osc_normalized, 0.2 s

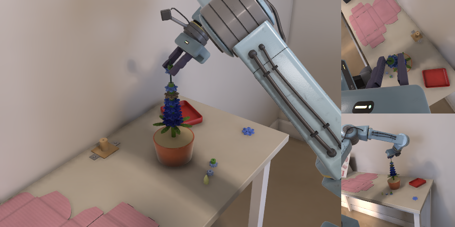R 620 -114 280, 33 70 -64, 91 -42 1, 28. Camera 64 521 665, 56 -64 -53, -77 -64 -4

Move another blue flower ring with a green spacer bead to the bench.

[-0.001, -0.003, 0.175, 0.000, 0.000, 0.000, 0.35]
